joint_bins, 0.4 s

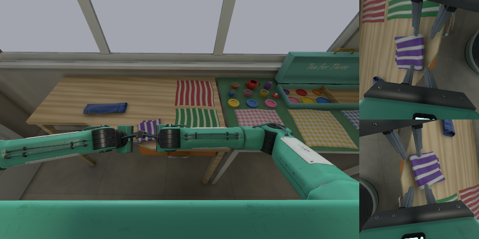R joints 54 16 -88 112 24 -77 0, 480 103 799, 48 34 -81, 86 1 52, 29. L joints 56 61 -89 130 30 -57 -11, 477 201 798, 49 -26 -83, -86 0 -51, 27. Torso joints 612. Base. Head 0 52. Camera 130 2 1396, 61 0 -79, 0 -100 0

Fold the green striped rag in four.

134 143 138 141 153 122 121 73 140 135 131 129 162 126 114 72 128 128 128 128 128 128
